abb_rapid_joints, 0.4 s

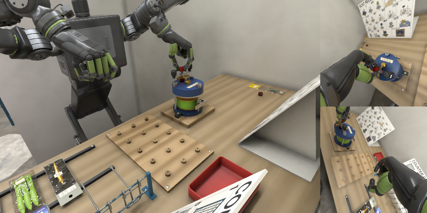R joints 123 56 -106 111 -78 59 -164, 464 -172 233, -1 0 -100, 77 64 0, 13, tips 18 27 106, 18 67 108, 6 43 74, -10 40 66, -22 39 60. L joints 123 29 -111 113 85 -99 127, 456 155 188, 0 0 -100, -64 -77 0, 10, tips 15 -35 123, 23 -61 125, 5 -58 124, -10 -43 56, -22 -42 51. Torso joints 358. Base. Camera 920 -343 408, -67 55 -49, 66 75 -7
T_ROB_R: MoveAbsJ [123.3,56.1,-105.9,111.1,-78.0,59.0,-163.9], vmax, fine, tool0;
T_ROB_R: g_MoveTo 13.4;
T_ROB_R: Set_thumb [17.7,26.8,106.4];
T_ROB_R: Set_index [17.5,67.2,108.1];
T_ROB_R: Set_middle [6.4,43.4,74.0];
T_ROB_R: Set_ring [-10.0,40.3,66.1];
T_ROB_R: Set_little [-21.6,38.7,59.7];
T_ROB_L: MoveAbsJ [122.7,29.3,-111.1,112.8,85.0,-98.6,126.7], vmax, fine, tool0;
T_ROB_L: g_MoveTo 9.6;
T_ROB_L: Set_thumb [14.8,-34.8,123.2];
T_ROB_L: Set_index [23.2,-60.8,125.0];
T_ROB_L: Set_middle [5.2,-58.1,124.0];
T_ROB_L: Set_ring [-10.4,-42.7,56.0];
T_ROB_L: Set_little [-21.8,-41.5,51.2];
Set_torso [357.7];
Set_base [0.0,0.0,0.0];

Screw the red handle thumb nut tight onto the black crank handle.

T_ROB_R: MoveAbsJ [123.4,56.2,-106.0,111.3,-78.1,59.0,-163.9], vmax, fine, tool0;
T_ROB_R: g_MoveTo 13.6;
T_ROB_R: Set_thumb [17.6,26.1,106.5];
T_ROB_R: Set_index [17.2,67.7,108.0];
T_ROB_R: Set_middle [6.4,43.7,73.6];
T_ROB_R: Set_ring [-10.0,40.2,65.8];
T_ROB_R: Set_little [-21.2,38.8,59.0];
T_ROB_L: MoveAbsJ [122.8,28.9,-111.3,113.2,85.4,-98.5,127.4], vmax, fine, tool0;
T_ROB_L: g_MoveTo 0.0;
T_ROB_L: Set_thumb [17.2,-55.4,115.4];
T_ROB_L: Set_index [21.1,-47.4,120.2];
T_ROB_L: Set_middle [5.3,-49.9,120.4];
T_ROB_L: Set_ring [-10.6,-43.0,55.6];
T_ROB_L: Set_little [-21.1,-40.7,52.0];
